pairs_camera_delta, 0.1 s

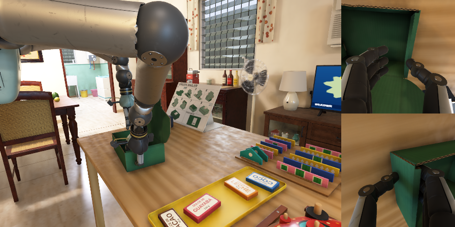R -135 187 777, -16 78 60, -43 -60 67, 4, tips 0 -7 143, 23 15 146, 0 15 146, -23 15 145. L -199 51 974, 9 98 18, -45 -12 89, 34, tips 0 25 145, 23 -28 149, 0 -27 148, -23 -26 148. Base. Camera 411, -4 -97 -25

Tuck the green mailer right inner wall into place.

R: position x=+0 y=+3 z=+1 rotation rx=+0.1 ry=+0.0 rz=+0.1 grip=-4 thumb thumb_x=+0 thumb_y=+12 thumb_z=-5 index index_x=+0 index_y=-14 index_z=-5 middle middle_x=+0 middle_y=-14 middle_z=-6 ring ring_x=+0 ring_y=-14 ring_z=-6 | L: position x=+35 y=+11 z=-46 rotation rx=-5.5 ry=+1.4 rz=-2.6 grip=-4 thumb thumb_x=+0 thumb_y=+1 thumb_z=+0 index index_x=+0 index_y=+5 index_z=-2 middle middle_x=+0 middle_y=+3 middle_z=-2 ring ring_x=+0 ring_y=+3 ring_z=-1 | base forward=+0 left=+0 turn_left=+0.0
